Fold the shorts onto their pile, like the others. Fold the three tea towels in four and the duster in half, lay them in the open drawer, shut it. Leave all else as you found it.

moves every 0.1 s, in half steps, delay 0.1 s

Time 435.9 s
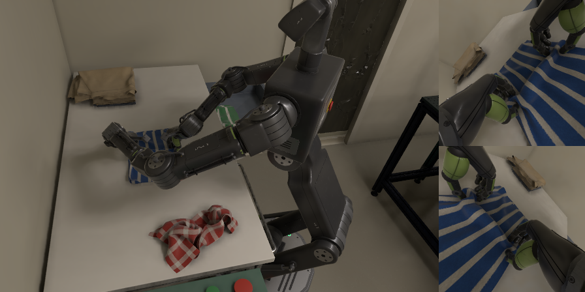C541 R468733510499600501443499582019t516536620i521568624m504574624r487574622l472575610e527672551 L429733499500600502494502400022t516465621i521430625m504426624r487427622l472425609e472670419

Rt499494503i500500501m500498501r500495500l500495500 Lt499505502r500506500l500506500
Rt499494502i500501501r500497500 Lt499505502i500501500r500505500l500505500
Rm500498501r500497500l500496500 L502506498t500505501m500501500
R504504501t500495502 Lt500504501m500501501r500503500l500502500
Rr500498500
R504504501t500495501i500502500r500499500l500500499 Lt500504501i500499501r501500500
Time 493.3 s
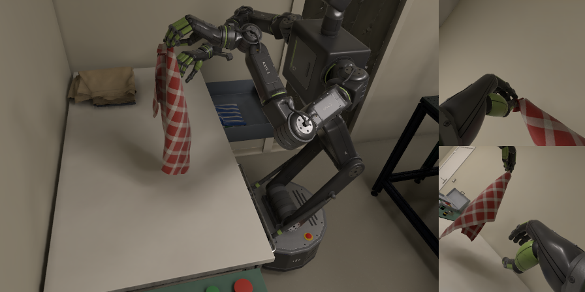C541 R475671550455567441460426446043t514518624i521576626m504576626r487577622l472579609e540649658 L472602476418552478554584500000t515453622i522442625m504449623r487449622l472447609e561639432

hold
hold
hold
hold
hold
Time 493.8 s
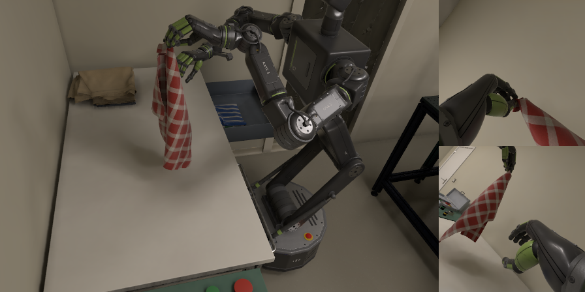C541 R475671550455567441460426446043t514518624i521576626m504576626r487577622l472579609e540649658 L472602476418552478554584500000t515453622i522442625m504449623r487449622l472447609e561639432

hold
hold
hold
hold
hold
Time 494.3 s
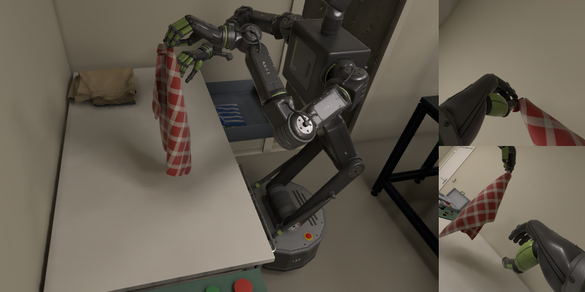C541 R475671550455567441460426446043t514518624i521576626m504576626r487577622l472579609e540649658 L472602476418552478554584500000t515453622i522442625m504449623r487449622l472447609e561639432

hold
hold
hold
hold
hold
